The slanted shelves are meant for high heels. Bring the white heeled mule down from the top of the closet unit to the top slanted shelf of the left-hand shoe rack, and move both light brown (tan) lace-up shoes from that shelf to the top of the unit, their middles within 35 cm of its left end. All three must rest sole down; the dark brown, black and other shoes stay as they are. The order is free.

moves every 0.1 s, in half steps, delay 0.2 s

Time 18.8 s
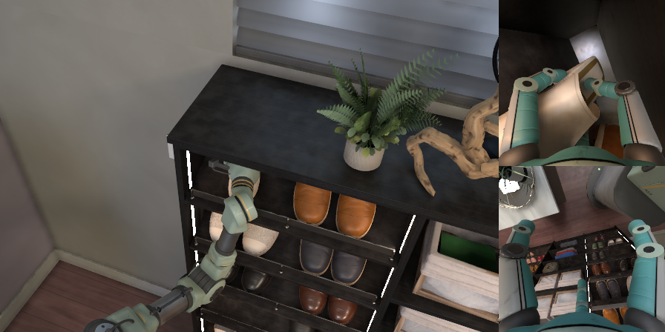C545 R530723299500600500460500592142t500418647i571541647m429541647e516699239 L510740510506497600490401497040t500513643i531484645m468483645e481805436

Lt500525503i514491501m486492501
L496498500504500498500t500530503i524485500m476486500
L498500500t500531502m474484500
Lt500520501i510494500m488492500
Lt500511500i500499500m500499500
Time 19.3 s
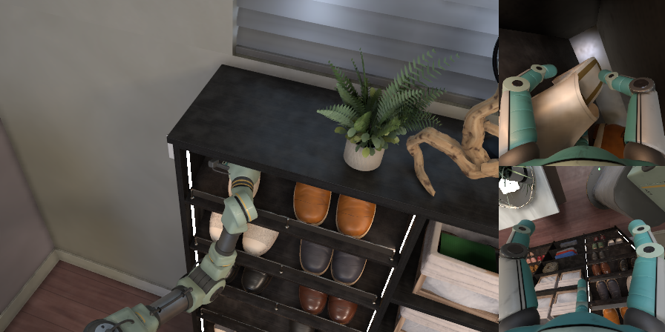C545 R530723299500600500460500592142t500418647i571541647m429541647e516699239 L510740510506496600490401497087t500542646i549472647m451473646e481805436

Li495502501m507504501
L496500494i496502500m507504500
L496500476t500501500
L494500451m502501500
L492498423504498500500
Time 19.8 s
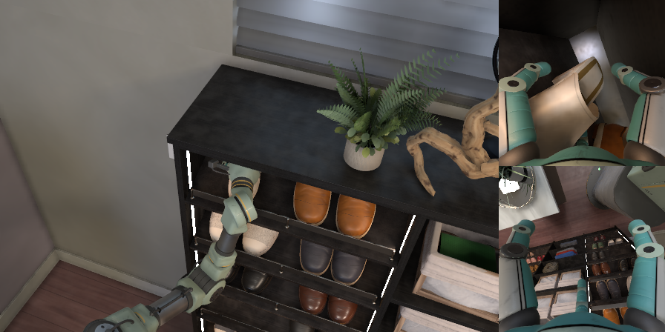C545 R530723299500600500460500592142t500418647i571541647m429541647e516699239 L510740509506496600490401497101t500557647i551470647m449470647e481805436

L487498399506498502500
L483500382510498507500
L481502374509500509500
L486500371509500511500
L497498371503500510500
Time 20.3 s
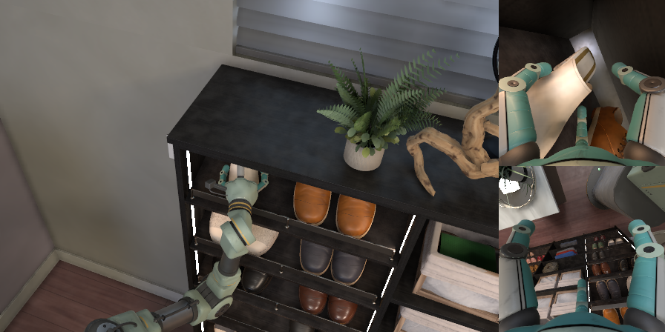C545 R530723299500600500460500592142t500418647i571541647m429541647e516699239 L508741490506492600492401493100t500558647i550471646m449471647e486811427

L515496375495502508500
L535494380490506505500
L556494388486510501500
L575496403486510499500
L594502427486512497500
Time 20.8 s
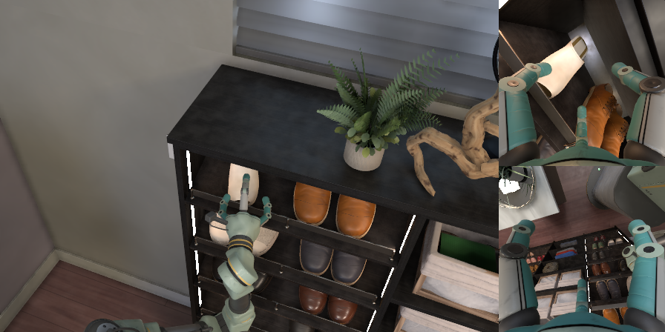C545 R530723299500600500460500592142t500418647i571541647m429541647e516699239 L511741461510494599499400494100t500558647i550471646m449471647e499814405

L606510454488512499500
L612514482490512499500
L610512504494512500500e502484522
L597510519496510498500e499482540
L574504526
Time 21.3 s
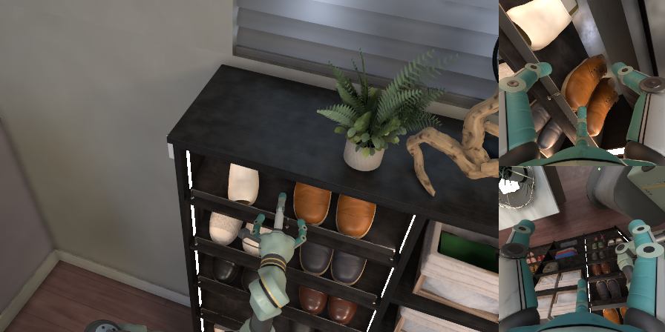C545 R530724299500600500460500592142t500418647i571541647m429541647e516699239 L535743448518503598498400504100t500558647i550471646m449471647e507809388

L550500524498506498500
L529498518
L511496509
hold
hold
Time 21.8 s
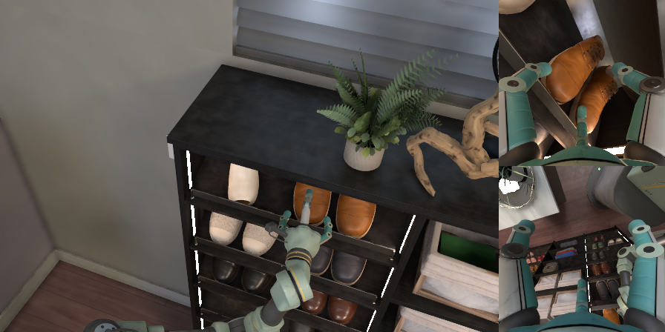C545 R530724299500600500460500592142t500418647i571541647m429541647e516699239 L550744452523505597497400505100t500558647i550471646m449471647e508805395

hold
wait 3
L496498504
L494500504
hold
hold
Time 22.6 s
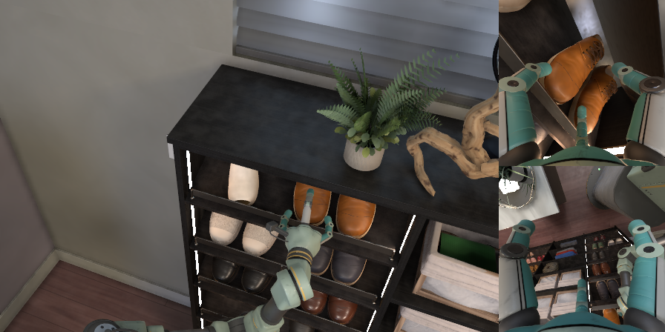C545 R530724299500600500460500592142t500418647i571541647m429541647e516699239 L550744453523504597497400505100t500558647i550471646m449471647e507805395

L496496502
hold
Lt500502500i502499500m498499500
L499500512t500511500i509495500m491495500
L502502526t500513500i511494500m489493500
L508504551t500511500i509495500
L513508569500502500500t500505500
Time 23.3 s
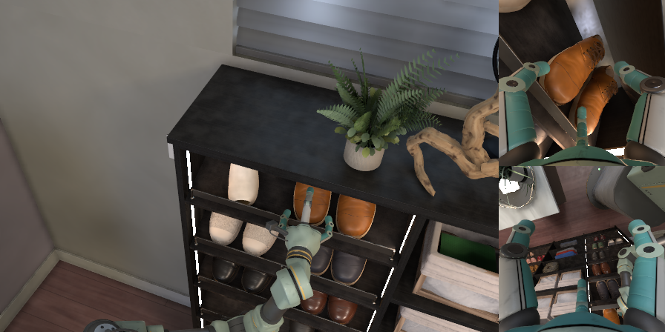C545 R530724299500600500460500592142t500418647i571541647m429541647e516699239 L550744454523504597497400505112t500564647i555468647m445468647e507805396

L516510583
L516510583
L514508575500502500500
L511504563
L509502547
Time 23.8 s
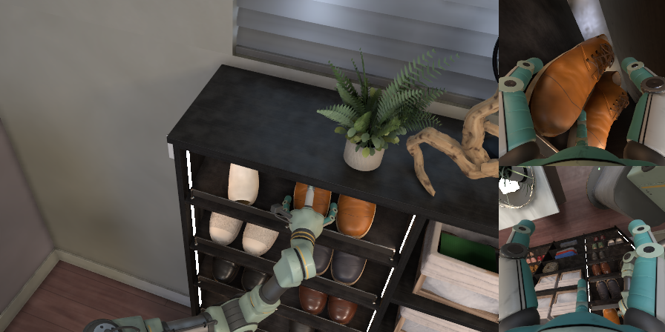C545 R530724299500600500460500592142t500418647i571541647m429541647e516699239 L554747470523505597497400505127t500572647i561465647m439464647e504803407

L506500533
L501500520
hold
hold
hold
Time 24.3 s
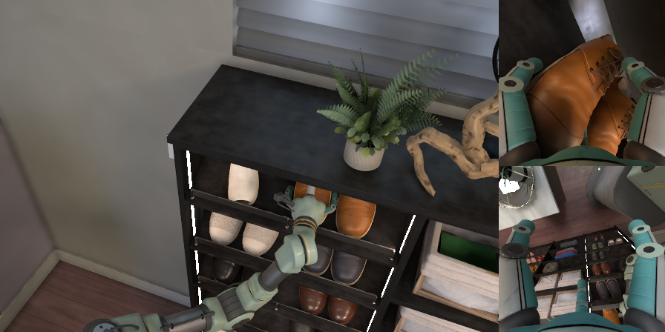C545 R530723299500600500460500592142t500418647i571541647m429541647e516699239 L557748479524505597497400505127t500572647i561465647m439464647e501801414

hold
L498500502t500494500i496502500m504503500
hold
L498502502i496502500m504503500
Lt500498500i496503500m504502500
L498504502i496503500m504502500
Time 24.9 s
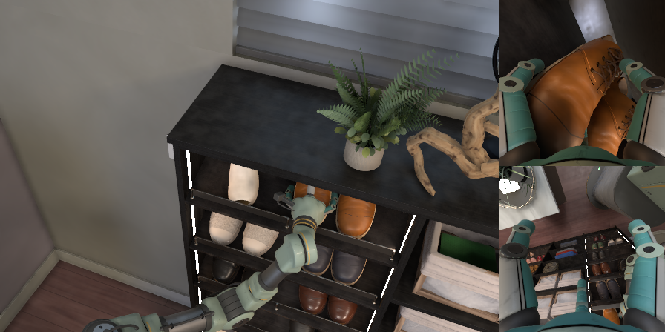C545 R530723299500600500460500592142t500418647i571541647m429541647e516699239 L557748479524505597497400506120t500568647i559466647m441466647e501801414

Lt500498500i496503500m501500500
L496504504t500497500i500499500m500499500
Li500499500
L498504504t500497500m500499500
L498504504t500497500
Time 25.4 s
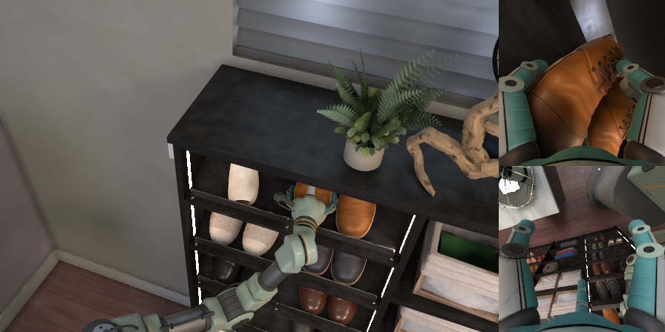C545 R530723299500600500460500592142t500418647i571541647m429541647e516699239 L557748479524505597497400506114t500564647i556469646m443468646e501801414

L498506504
Lt500498500
hold
Lt500499500
Lt500503499i498500500m502500500
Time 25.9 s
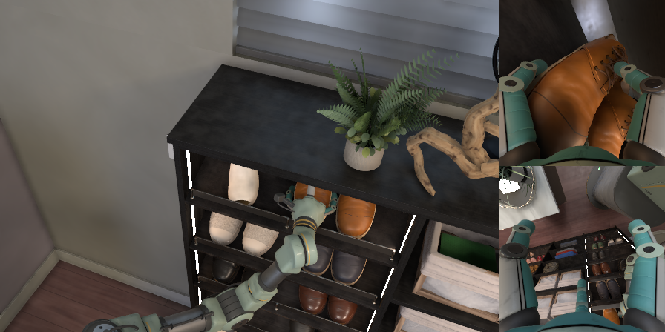C545 R530724299500600500460500592142t500418647i571541647m429541647e516699239 L557749480524505597497400506112t500560647i556468646m442468646e501802414

Lt500496500i490505501m510505501
Lt500486500i478512500m522512500
L496502504502500500500t500476499i466519497m534518498
Lt500478498i465518495m536518496
hold
Li467516495
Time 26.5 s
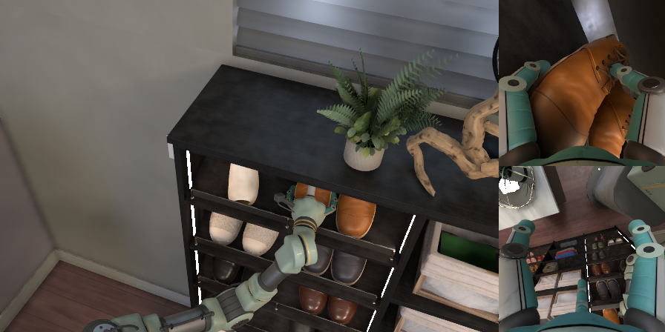C545 R530724299500600500460500592142t500418647i571541647m429541647e516699239 L557749480524505597497400506102t500555647i553472647m446471647e501802414

Lm532517496
hold
Lm530517496
L496498504
L496488502
L494474500502500500500
L492460497
L492452495502500500500i469517495m529519496
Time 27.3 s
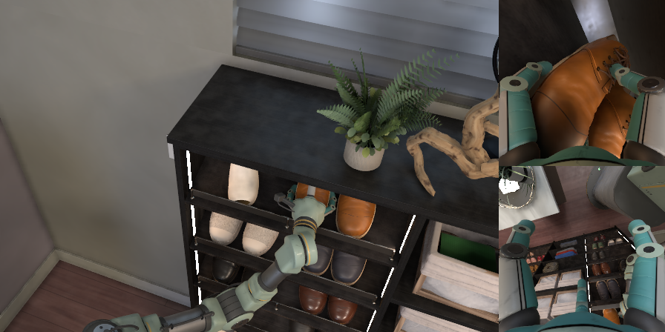C545 R530724299500600500460500592142t500418647i571541647m429541647e516699239 L557749480524506597498400506098t500554647i551472647m449471647e501802414

L493454491i469518495
L493464491e508472505
L494476494e504482506
Lt500484498
Li469519494m530521495
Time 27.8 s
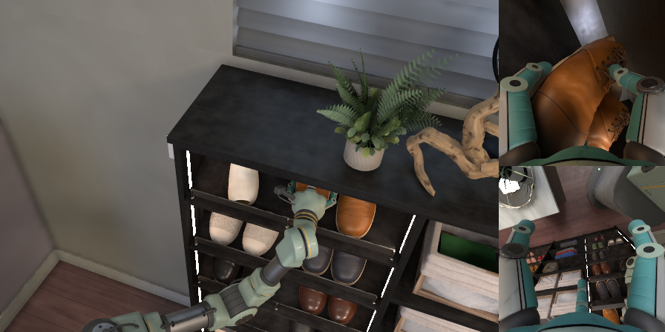C545 R530723299500600500460500592142t500418647i571541647m429541647e516699239 L556742479524506597499400506096t500551647i550472647m449471647e503796414

hold
L494492498
L492492495
L485496481504498500500
L473502462504496500500
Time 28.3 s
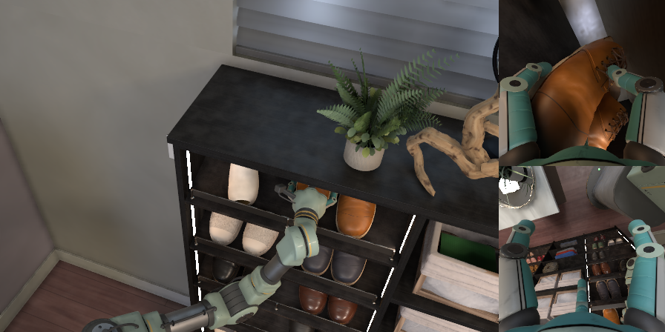C545 R530723299500600500460500592142t500418647i571541647m429541647e516699239 L557741479524506597499400507095t500550647i550471647m449470647e503795415

L460506439504496500500
L451506424502494502500i468518494
L448504418502494502500m530520495
L446502416502492502500
L446502418502492502500
